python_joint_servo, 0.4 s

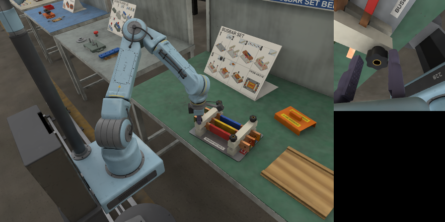R joints -40 52 -75 133 50 65 122, 414 -84 103, 0 0 -100, -64 -77 0, 40. Torso joints 564. Camera -119 -666 824, 42 65 -63, 78 -62 -12
arm.servo_j([-0.703, 0.906, -1.310, 2.321, 0.878, 1.128, 2.124])
arm.gripper.move(0.040)
torso.move(0.564)

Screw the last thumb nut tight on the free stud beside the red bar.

arm.servo_j([-0.589, 0.748, -1.102, 2.270, 0.789, 0.916, 1.473])
